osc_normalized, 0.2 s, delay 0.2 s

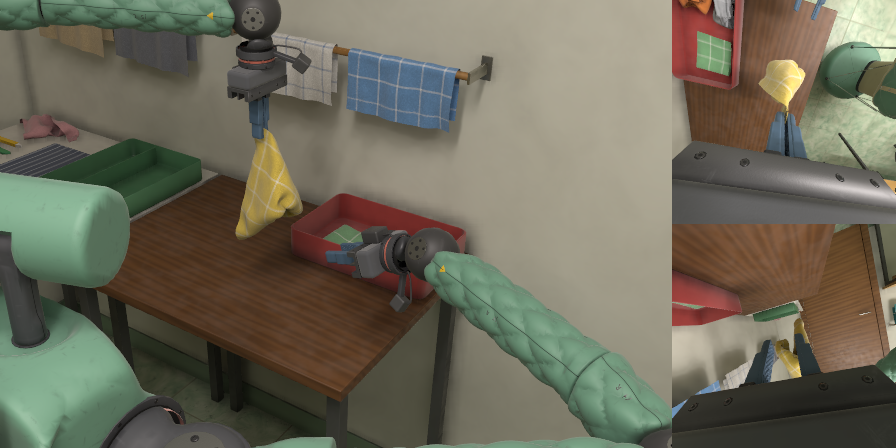R 637 -63 191, 12 93 -36, -99 14 2, 30. L 642 117 382, 0 -1 -100, -100 -2 0, 2. Camera -357 -710 903, 73 48 -48, 56 -83 2

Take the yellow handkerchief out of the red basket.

[0.007, 0.014, -0.008, 0.055, -0.015, 0.056, 0.45, 0.002, 0.000, -0.002, 0.000, 0.000, 0.000, 0.94]
